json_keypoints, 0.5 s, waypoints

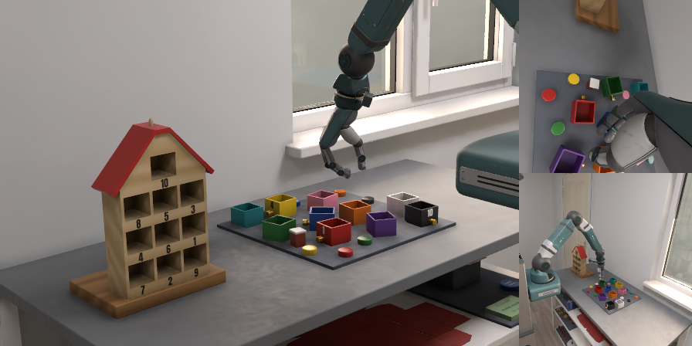R 531 44 167, -22 -42 -88, 65 60 -46, 19, tips 15 30 125, 21 64 125, 4 64 125. Base. Camera -755 1270 638, 77 -58 -26, -61 -79 -3
{"arm": {"points": [557.8, 94.6, 272.7, 518.2, 31.9, 176.3, 543.9, 55.6, 158.4], "thumb": [15.1, 29.8, 124.6], "index": [21.1, 64.3, 125.3], "middle": [4.2, 63.8, 125.1]}, "base": [0.0, 0.0, 0.000]}

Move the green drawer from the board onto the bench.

{"arm": {"points": [599.4, 215.3, 253.6, 598.3, 129.9, 167.0, 602.2, 161.3, 144.7], "thumb": [15.1, 29.9, 124.6], "index": [21.1, 63.5, 125.5], "middle": [4.1, 63.7, 125.6]}, "base": [0.1, 0.0, 0.000]}
